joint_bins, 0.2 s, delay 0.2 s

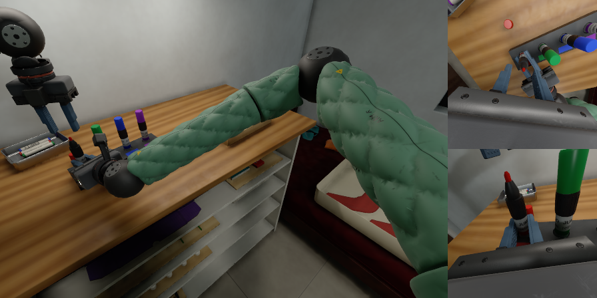R joints 101 2 -112 113 -5 -51 -68, 607 399 58, 52 83 -17, 85 -53 0, 21. L joints 111 72 -94 121 103 -100 -121, 612 402 166, 0 0 -100, 17 -99 0, 40. Torso joints 442. Base. Camera 147 4 436, 80 -1 -59, -1 -100 0

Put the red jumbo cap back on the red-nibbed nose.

128 128 128 128 128 128 128 1 124 130 117 120 118 140 155 93 129 128 128 128
